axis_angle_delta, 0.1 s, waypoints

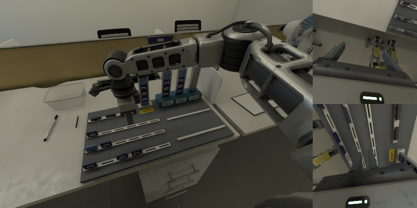R 444 -28 109, 0 -1 -100, 100 0 0, 18. L 280 320 303, 0 0 -100, 0 -100 0, 110. Base. Head -18 42. Camera 120 -26 461, 71 -23 -67, -31 -95 0

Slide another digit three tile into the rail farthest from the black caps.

right position: -0.7 2.8 -1.0; rotation: 0.76 -0.21 -0.62 0.5
left position: 0.0 0.0 0.0
base: 0.0 0.0 0.1
